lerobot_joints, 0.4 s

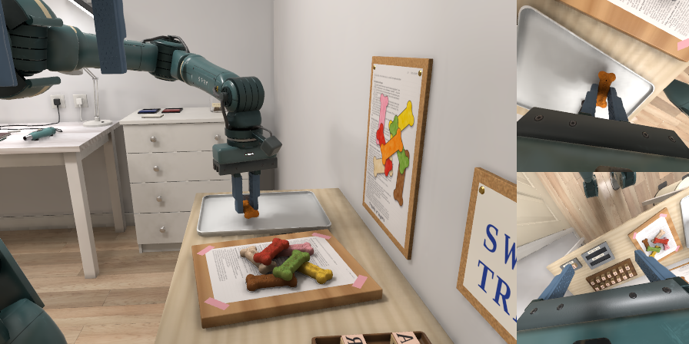R joints 125 33 -100 102 -59 94 -112, 402 -109 317, 0 0 -100, 0 100 0, 110. L joints 76 65 -91 108 -100 80 -12, 422 311 38, 0 0 -100, -83 -56 0, 19. Torso joints 416. Base. Camera 599 -361 322, -21 93 -30, 98 22 -2
{"right_j1.pos": 125.2, "right_j2.pos": 32.7, "right_j3.pos": -99.5, "right_j4.pos": 102.0, "right_j5.pos": -59.3, "right_j6.pos": 93.8, "right_j7.pos": -112.0, "right_grip.pos": 100, "left_j1.pos": 76.4, "left_j2.pos": 64.7, "left_j3.pos": -90.7, "left_j4.pos": 107.8, "left_j5.pos": -99.9, "left_j6.pos": 79.5, "left_j7.pos": -12.0, "left_grip.pos": 18, "t1.pos": 415.5, "forward.pos": 0.0, "left.pos": 0.0, "turn_left.pos": 0.0}

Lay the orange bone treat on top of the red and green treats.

{"right_j1.pos": 124.9, "right_j2.pos": 32.8, "right_j3.pos": -99.7, "right_j4.pos": 102.5, "right_j5.pos": -59.6, "right_j6.pos": 93.4, "right_j7.pos": -111.9, "right_grip.pos": 100, "left_j1.pos": 80.4, "left_j2.pos": 51.9, "left_j3.pos": -88.6, "left_j4.pos": 102.4, "left_j5.pos": -97.4, "left_j6.pos": 85.3, "left_j7.pos": 3.8, "left_grip.pos": 13, "t1.pos": 418.8, "forward.pos": 0.0, "left.pos": 0.0, "turn_left.pos": 0.0}
